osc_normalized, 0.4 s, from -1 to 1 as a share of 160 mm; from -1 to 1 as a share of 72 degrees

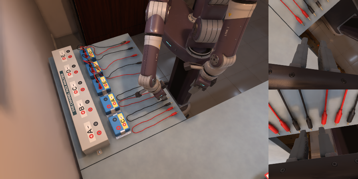R 263 241 61, -47 -1 -88, 2 -100 0, 25. L 177 339 198, 10 -14 -98, -77 -64 1, 25. Base. Camera 613 619 870, -24 -49 -84, -90 43 0

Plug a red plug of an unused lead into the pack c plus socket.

[0.002, 0.003, -0.001, 0.000, 0.000, 0.000, 0.47, 0.001, 0.002, -0.001, 0.000, 0.000, 0.000, 0.47, -0.010, 0.426, -0.002]
